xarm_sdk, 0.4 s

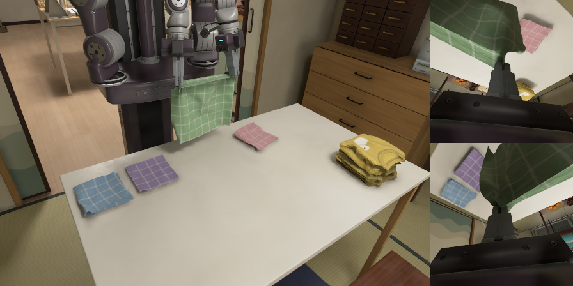R 305 -44 1079, 36 -18 -92, 47 88 1, 2. L 311 157 1081, 24 8 -97, -35 94 -1, 2. Base. Camera 1063 -414 1420, -69 47 -56, 54 84 4
right.set_servo_cartesian([304.8, -43.7, 1078.5, 179.1, 23.3, 151.6])
right.set_gripper_position(20)
left.set_servo_cartesian([311.2, 156.8, 1081.2, -179.5, 14.5, -159.2])
left.set_gripper_position(22)
base.move(0.0, 0.0, 0.0)

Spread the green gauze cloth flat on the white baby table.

right.set_servo_cartesian([291.6, -44.9, 1058.0, 179.8, 23.3, 151.9])
right.set_gripper_position(0)
left.set_servo_cartesian([298.2, 157.7, 1061.5, -179.8, 14.6, -159.6])
left.set_gripper_position(0)
